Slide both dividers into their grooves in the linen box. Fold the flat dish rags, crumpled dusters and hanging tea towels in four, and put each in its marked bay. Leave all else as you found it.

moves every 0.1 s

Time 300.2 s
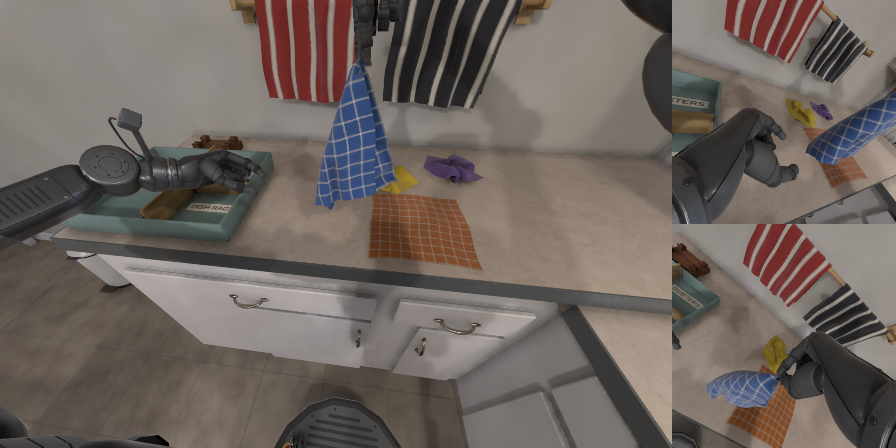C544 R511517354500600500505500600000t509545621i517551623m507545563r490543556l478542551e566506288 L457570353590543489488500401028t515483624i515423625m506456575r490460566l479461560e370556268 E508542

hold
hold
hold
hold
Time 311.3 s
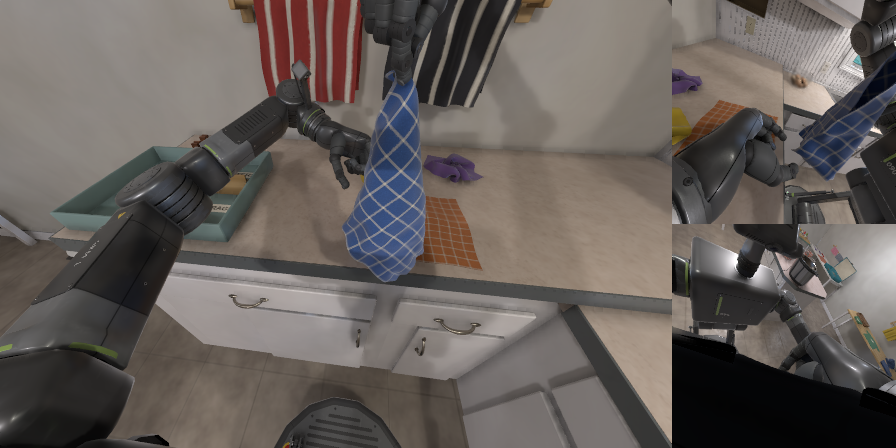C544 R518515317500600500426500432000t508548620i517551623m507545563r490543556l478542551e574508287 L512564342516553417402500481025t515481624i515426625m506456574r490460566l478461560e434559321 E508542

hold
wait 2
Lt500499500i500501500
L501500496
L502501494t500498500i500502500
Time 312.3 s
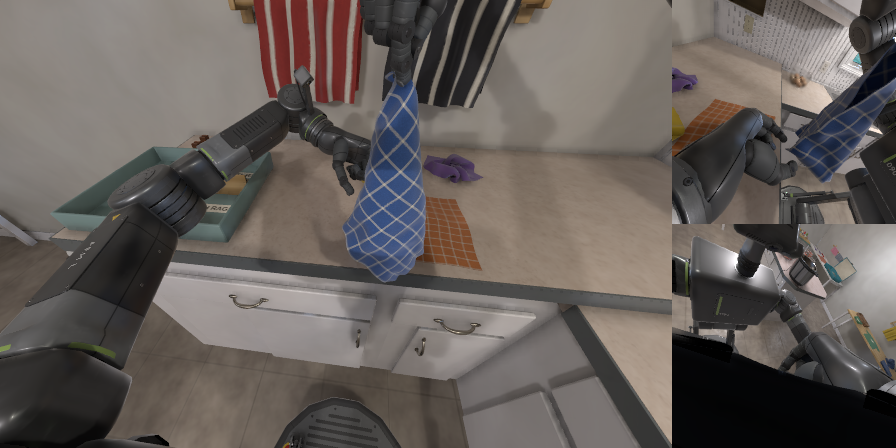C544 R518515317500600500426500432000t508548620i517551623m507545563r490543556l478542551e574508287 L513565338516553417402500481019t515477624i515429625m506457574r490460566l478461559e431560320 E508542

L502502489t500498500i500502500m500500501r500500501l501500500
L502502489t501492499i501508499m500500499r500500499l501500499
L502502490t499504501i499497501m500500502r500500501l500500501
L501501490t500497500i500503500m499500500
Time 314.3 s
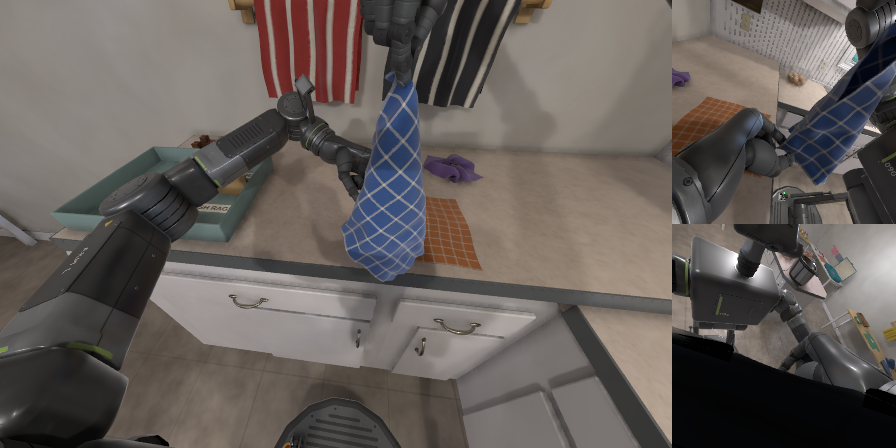C544 R518515317500600500426500432000t508548620i517551623m507545563r490543556l478542551e574508287 L514567333516553417402500481000t515464624i516444626m506457574r490460566l478461560e427562319 E508542

Lt500497501i501505500
Lt500496500i501505499
Lt500495500i501506498
Lt500493499i500506498
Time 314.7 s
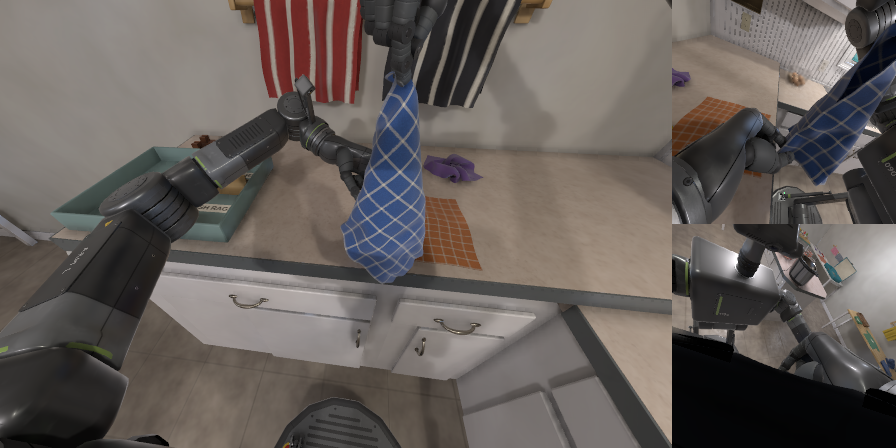C544 R518515317500600500426500432000t508548620i517551623m507545563r490543556l478542551e574508287 L514567333516553417402500481000t515462625i517447626m506457574r490460566l478461560e427562319 E508542

Lt500493499
Lt501491497i501508497m500500499r500500499l500500499
Lt502483493i503517493m500500497r500500497l501500497
Lt503476489i504524489
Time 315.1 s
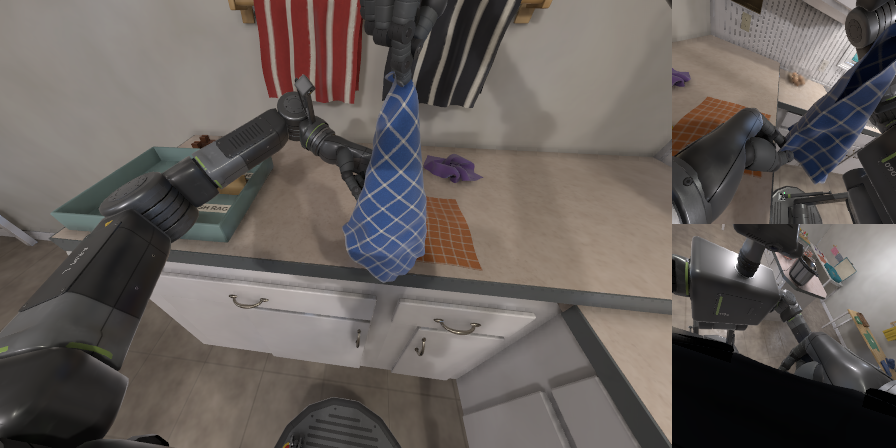C544 R518515317500600500426500432000t508548620i517551623m507545563r490543556l478542551e574508287 L514567333516553417402500481000t515461625i517448626m506456573r490460565l478461559e427562319 E508542

Lt503476490m500500497r500500497
Lm500500497r500500497l501500497
Lm500500497
Lm500500497r500500497
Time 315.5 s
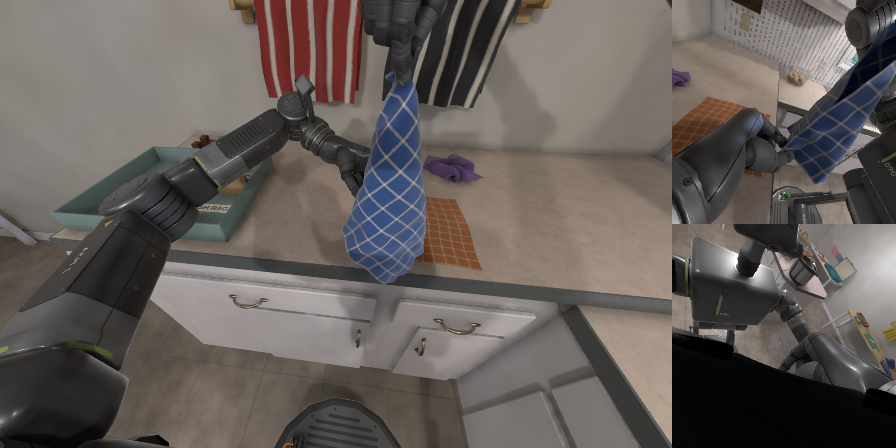C544 R518515317500600500426500432000t508548620i517551623m507545563r490543556l478542551e574508287 L514567333516553417402500481000t515460625i518448626m506456569r490460561l479461555e427562319 E508542

L501499498m500500497r500500497l500500498
Li503523489m500500497l500500498
Lm500500497r500499497l500499498
Lm500500497
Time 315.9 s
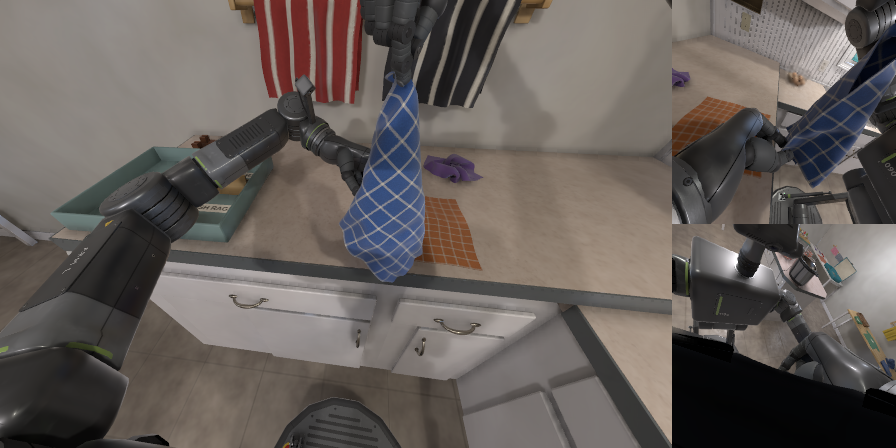C544 R518515317500600500426500432000t508548620i517551623m507545563r490543556l478542551e574508287 L514567332516553417402500481000t514460625i517447626m506456566r491460558l479461553e427562319 E508542

Lm500499498l500499499
Lm500499498r499499499l500499499
Lm500499499
Lr499499499l500499499
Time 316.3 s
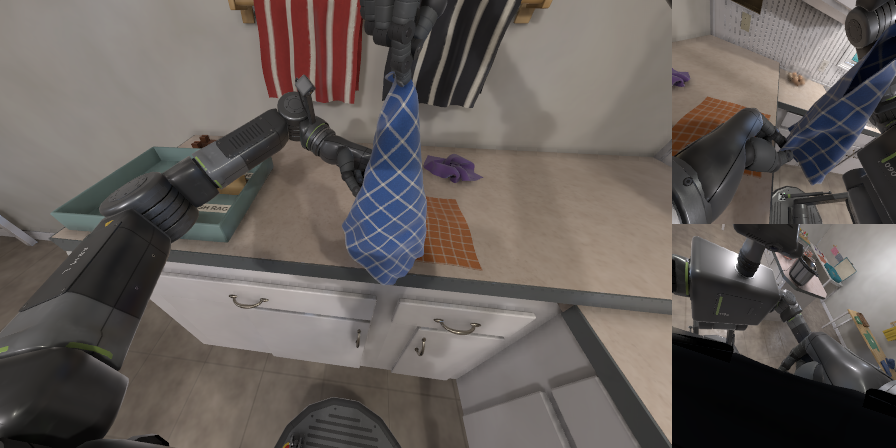C544 R518515317500600500426500432000t508548620i517551623m507545563r490543556l478542551e574508287 L514567332516553417402500481000t514460625i517447626m506455563r490459557l479459552e427562319 E508542

Lr500499499
hold
L499499499r500498499
R500499499500501500500 L496498499502499500500
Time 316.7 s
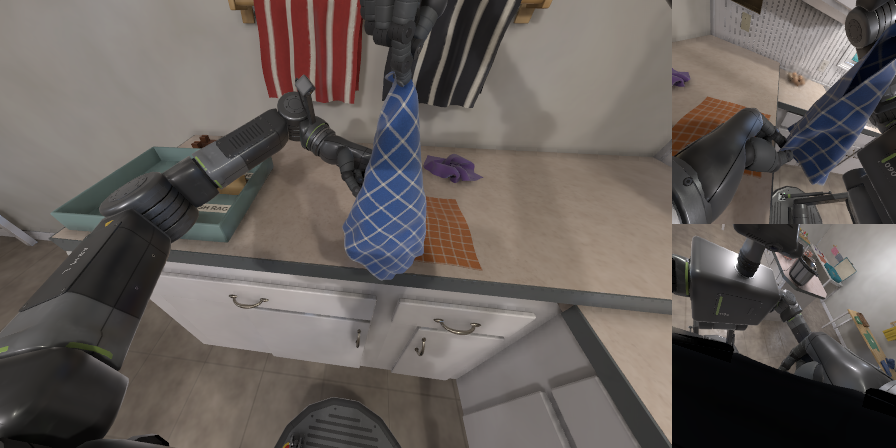C544 R518515317500600500426500432000t508548620i517551623m507545563r490543556l478542551e574508287 L514567332516553417402500481000t514460625i517447626m506455563r490458556l478459551e427562319 E508542

R500500499500503500500 L491496499503497500500
R499500499500506500500 L484493500505494501500
R498501499500509500500 L478491500507492502500
R498501500500510500500 L474490500509490502500
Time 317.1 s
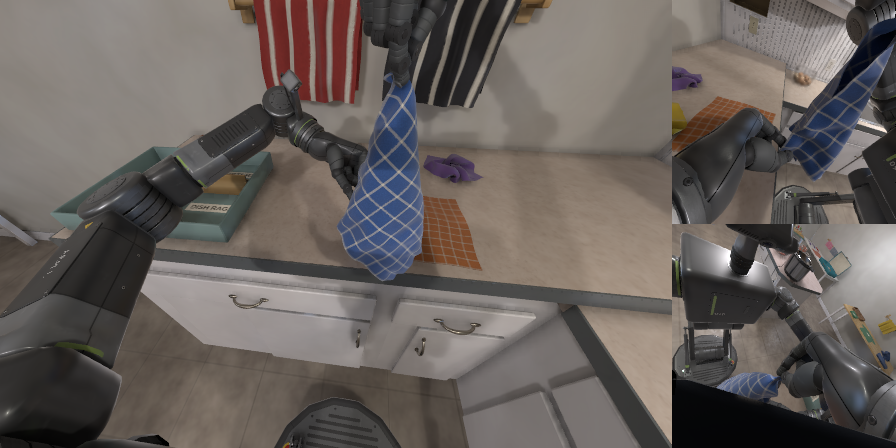C544 R518516317500600500422500438000t508548620i517551623m507545563r490543556l478542551e576508287 L509565333521558421403500475000t514460625i517447626m506455563r490457556l478458551e420561317 E508542

R498502500500511500500 L472489500509490503500e465487486
R498502501500511500500e509504500 L472489501509489503500e465486485
R498503501500512500500 L473489501509489503500
R498503501500511500500 L474489500509489503500
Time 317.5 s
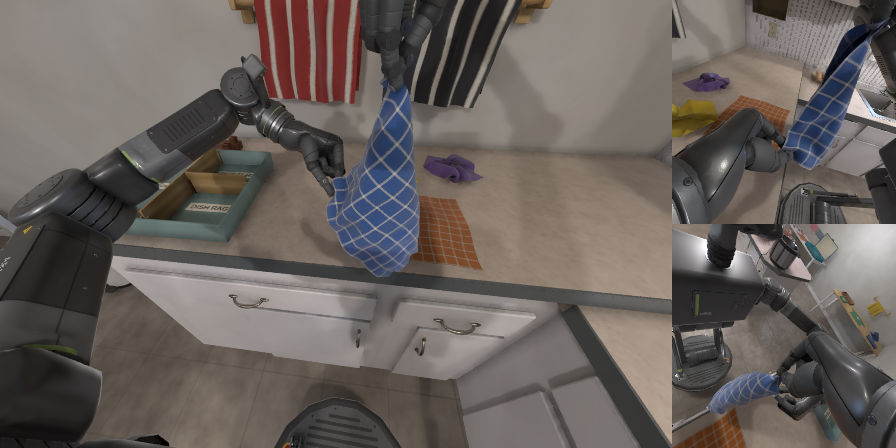C544 R517517318500600500413500450000t508548620i517551623m507545563r490543556l478542551e580509286 L499562334529568433408501461000t514460625i517447626m506455563r490457556l478458551e406556311 E508542

R499503501500511500500 L475489500508490504500
R498503501500511500500 L477489500508490505500
R498504501500511501500 L477489500508490505500
R498504502501510501500 L478488500508489505500
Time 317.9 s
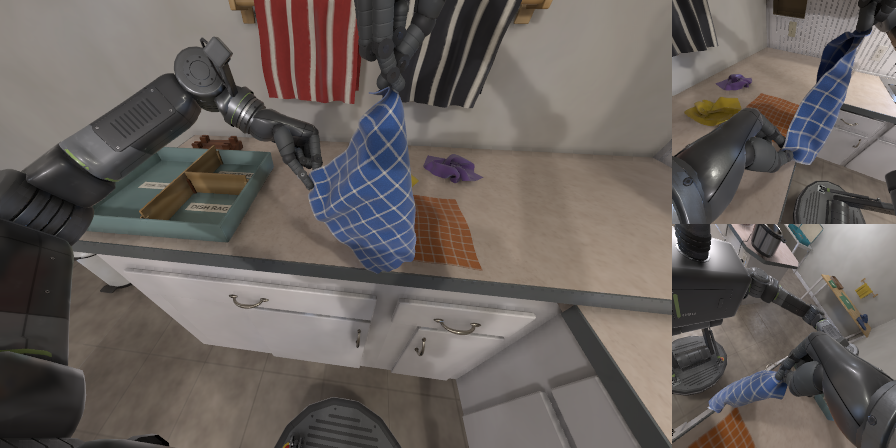C544 R516519319500600499407500464000t509556616i520534614m507546562r490543556l478542551e583510285 L489559335533576445414500449000t514460625i517447626m506455563r490457556l478458551e397553305 E508542

R499504502500510500500t511521487i503488492 L479488499507489505500
R498504501500510500500t510519488i502490494e506504500 L481488499506489505500
R498504501500509500500t506484509i496521512m499497512r500497510l501497509e506506502 L483490499505491504500
Ri496518511 L490494500503494503500
